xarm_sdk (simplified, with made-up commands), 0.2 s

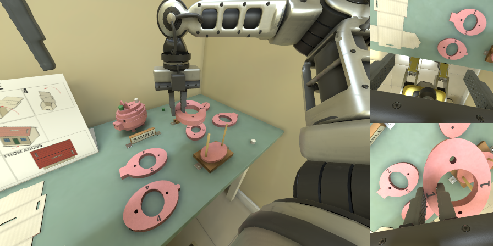R 390 -220 187, 0 0 -100, -44 -90 0, 18. L 337 52 348, 0 0 -100, 0 -100 0, 110. Base. Head -35 35. Camera 112 -50 368, 67 -47 -57, -57 -82 0
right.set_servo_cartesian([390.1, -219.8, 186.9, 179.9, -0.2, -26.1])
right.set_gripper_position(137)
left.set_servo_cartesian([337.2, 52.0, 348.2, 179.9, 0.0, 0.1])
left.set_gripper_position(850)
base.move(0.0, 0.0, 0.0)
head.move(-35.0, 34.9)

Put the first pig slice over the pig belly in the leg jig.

right.set_servo_cartesian([389.5, -227.8, 186.4, 179.9, -0.1, -14.4])
right.set_gripper_position(78)
left.set_servo_cartesian([337.1, 52.0, 348.2, 180.0, 0.0, 0.1])
base.move(-0.1, 0.0, 0.0)
head.move(-34.9, 34.9)
